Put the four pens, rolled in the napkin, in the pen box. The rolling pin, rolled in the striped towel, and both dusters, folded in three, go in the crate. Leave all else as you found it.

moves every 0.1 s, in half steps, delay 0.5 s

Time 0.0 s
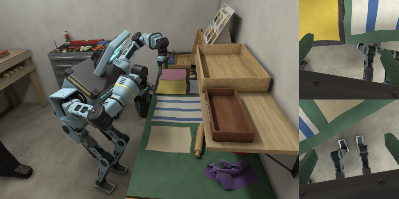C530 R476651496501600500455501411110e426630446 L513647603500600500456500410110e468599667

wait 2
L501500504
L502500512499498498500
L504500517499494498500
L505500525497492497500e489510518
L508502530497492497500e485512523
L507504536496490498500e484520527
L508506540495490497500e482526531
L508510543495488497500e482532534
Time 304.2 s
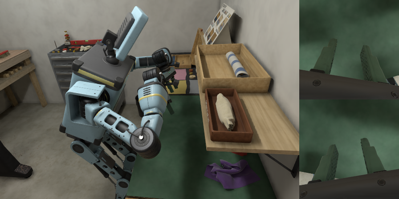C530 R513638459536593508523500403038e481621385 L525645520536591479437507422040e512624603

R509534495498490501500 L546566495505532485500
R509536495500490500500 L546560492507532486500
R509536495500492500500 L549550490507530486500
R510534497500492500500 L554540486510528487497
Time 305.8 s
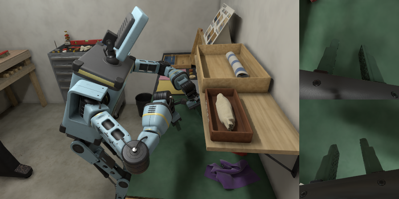C530 R519664457531594516547500412035e472631379 L572689508545584469412548504034e513636591

L528500481502502496500
L512500490
L503500497500500500500
hold
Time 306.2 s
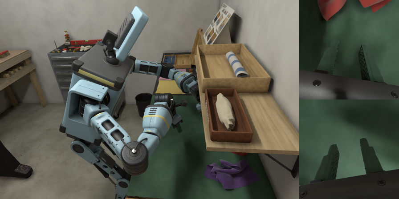C530 R520666457530594517550500413035e471632379 L586690500546584470415551512034e517634577

hold
L502506490
L506512479500500500505
L509516474
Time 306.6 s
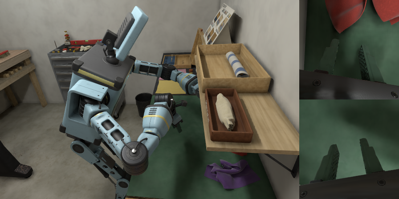C530 R520665457530594517550500413035e471632379 L591690497547583470416553515034e518634572

L514516473500500500503
L516514476
L520512477
L525508484
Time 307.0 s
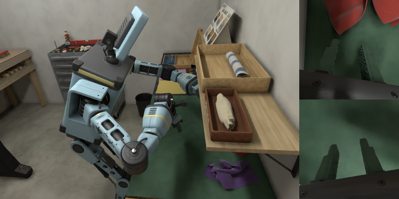C530 R520665457530594517550500413035e471632379 L592692495547583470416553515039e518634569

L530504485
L536502487
L539500488
L533500490
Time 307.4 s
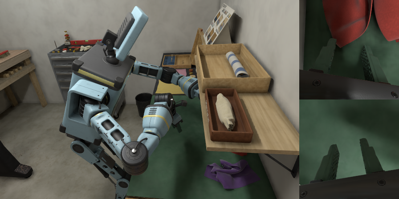C530 R520665457530594517550500413035e471632379 L595695490547583470416552515042e517635560

L520502493499500498491
L507504499
L500506503502500499488
L495506504
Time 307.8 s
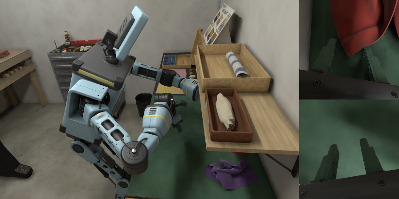C530 R520665457530594517550500413035e471632379 L603696487547583470416552515042e515634546

L490506501500500500490
L487508503
L487508503500500500487
L488508502
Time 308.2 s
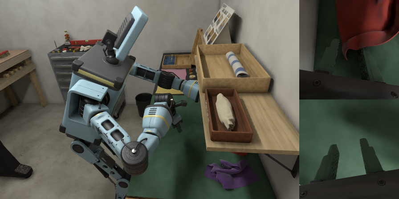C530 R520665457530594517550500413035e471632379 L605697487547583470416553515024e512632537

L490506501
L494504502
hold
hold
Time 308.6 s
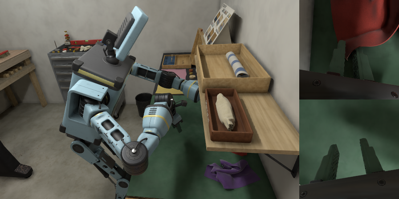C530 R520665457530594517550500413035e471632379 L603698487547583470416553515002e514635545

L500500500
hold
hold
R498500501498498501500 L498494513
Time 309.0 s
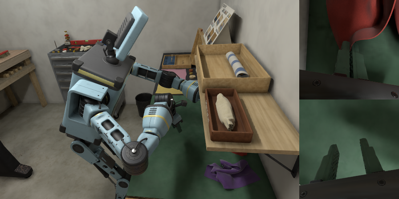C530 R520665457530594517550500413035e471632379 L601699487547583470416553515002e515636548

R497500503 L495486528
R494498505500498503500 L489482543e517492575
R493498504498498504500 L485480550
R491498502497496503500 L480480551
R490500503497496503500 L478484551
R491500505 L473488552503498503500
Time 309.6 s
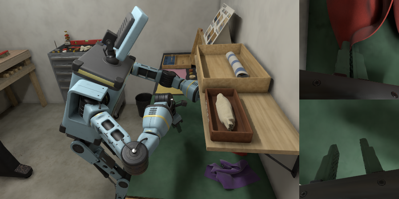C530 R520665457529594517550499414035e472631380 L601697490547583470417553515002e516636553

R491498505498498504500 L466490553
R490498506498496504500 L457492555504500505500
R490498506498496504497 L449496557504500507500
R488498505497496503500 L443496556504498507500
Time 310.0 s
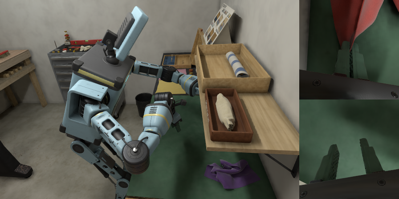C530 R518665458527595516552499415035e473631380 L597693501548583470417553515002e517634571

R488498505497498503500 L440496556504498505500
R487498506498498504500 L436494554505498506500e479486568
R487498506498496504500 L433496554505498506500e478484564
R487498506497496503500 L436494552505498506500
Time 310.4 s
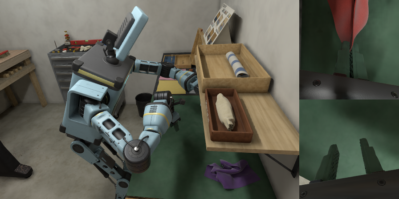C530 R516665459524596515554500416032e474631381 L588691512545585473415550515002e515634586

R487500506497496503500 L437496549506498508500
R488498508498496504500 L441494545506498510500
R487498506498498504500 L441494542506498513500
R488498505498498504500 L443492541506500513500
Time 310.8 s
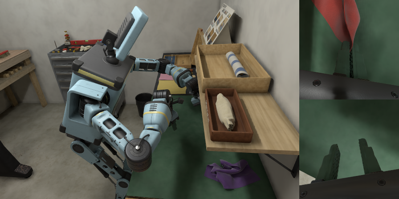C530 R513664460522597514556499417032e475630382 L574690524543587476413547515002e511631601

R487500506498496504500 L442490539507500515500
R488498508497496503500 L440492538507498515500
R490498506497496503500 L442492537507498515500
R490498506 L442494537509498516500e484482527
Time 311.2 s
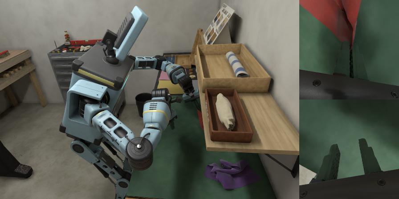C530 R510664461519597513558499419032e476630383 L561688534537591481410540516002e505630612

R488498505498498504500 L440494535509498516500
R490498503498498504500 L440496535509500516500
R493498504497498503500 L440498535507500515500
R493500504497496503500 L438504535507498515500
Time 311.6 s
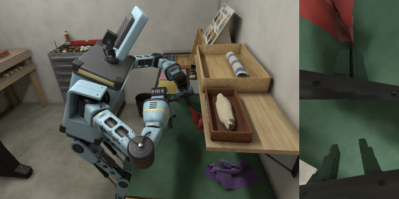C530 R508663463516598512561499420032e478630385 L548686542528595485406530517002e500627619

R491500505 L433510536509498516500
R494498505500498503500 L433516536509500516500
R495498504500498503497 L435520535509500516500
R497500503497498503500 L447518530509500516500
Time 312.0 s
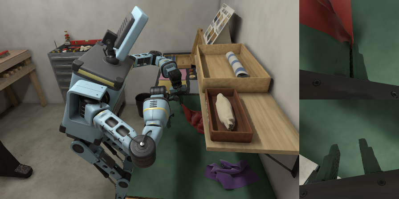C530 R506663464514598510562499421032e479630386 L535685549518598491403519517002e496624625

R496500501497498503500 L460514521506500513500
L478508511504500507500
hold
L500500500501500502500
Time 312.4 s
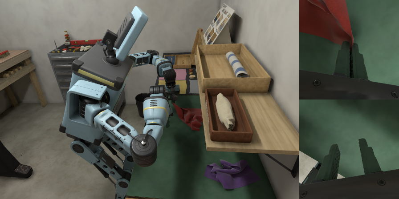C530 R504663465512599510563500423032e480630387 L521688556506600497402507517002e491625629

hold
hold
hold
R505504509500488500500e507494505
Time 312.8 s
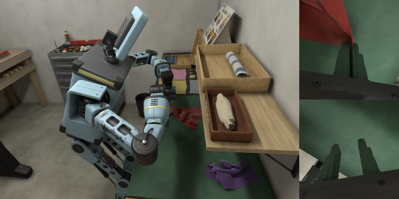C530 R504663465511599509564500423029e481629387 L515690559500600500402500517002e489625631

R511508519498476501500 Le501492502
R516510528496470501500
R520510533496470501500
R521514537497468500500 L498502501
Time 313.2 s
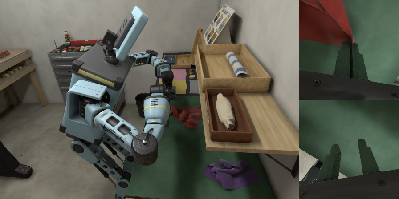C530 R504663465511599509564500423029e481629387 L515690559500600500402500517002e490625631

R524516540497466500500
R525516545496464501500
R526518546496464501500
R529518549496464501500
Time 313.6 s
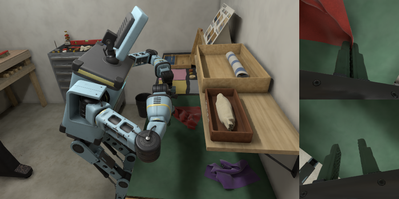C530 R507665470508599508578499437029e485629393 L515690559500600500402500517002e490624630

R529518549496464501500
R527518550497464500500
R527518550497464500500
R527518548497464500500
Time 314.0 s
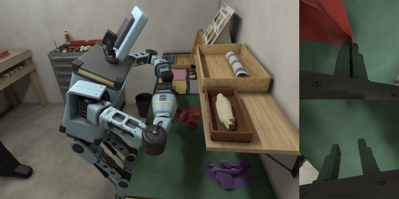C530 R512668480505600507592498460029e491630402 L515690559500600500402500517002e490624631

R526516546496464501500
R524516543496466501500
R522514539497468500500
R520514533497468500500
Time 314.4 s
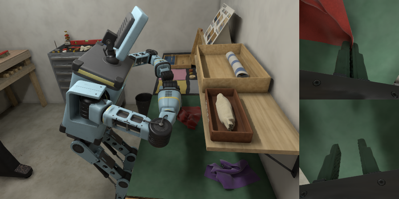C530 R518672490503600505599498486029e496630414 L515690559500600500402500517002e490624631

R517510530497470500500
R512508524497474500500
R509506516498476501500
R505504509500486500500
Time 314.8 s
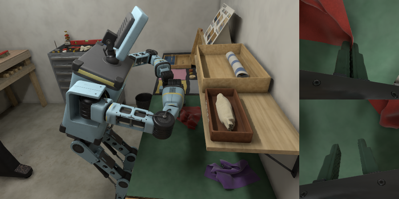C530 R523676500501600502599499512029e500630425 L515690559500600500402500517002e490624631

hold
hold
R500500500500500500500
hold
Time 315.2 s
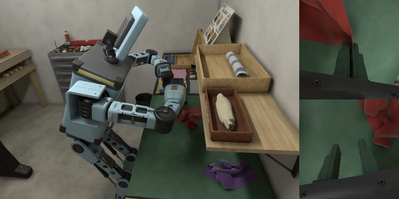C530 R526678505500600500595500532029e501629432 L515690559500600500402500517002e490624631

R502502499499498498493
R510512499505494490500
R521524503509492482490
R529534504512490477500e493512477
R534540506512486474485
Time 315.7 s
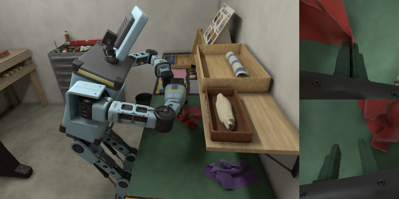C530 R526678505500600501594500534029e501629432 L515690559500600500402500517002e490624631

R535542504512486474500
R532542507512488474500
R528538505512490477500
R524534506509490479500
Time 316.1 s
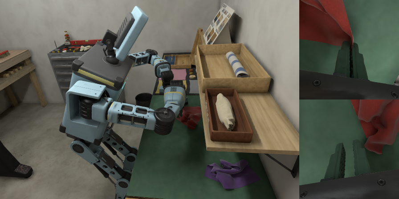C530 R530683506511599506591487539015e500631429 L515690559500600500402500517002e490624631

R518528506
R515524505
R512522505
R511520507
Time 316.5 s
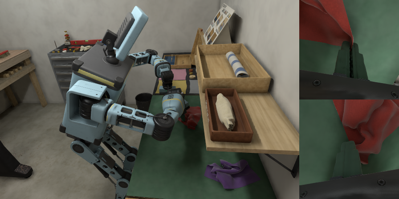C530 R537691507528595516583468545000e498636425 L515690559500600500402500517002e490624631

R507514505
R504508505
R503510503
hold
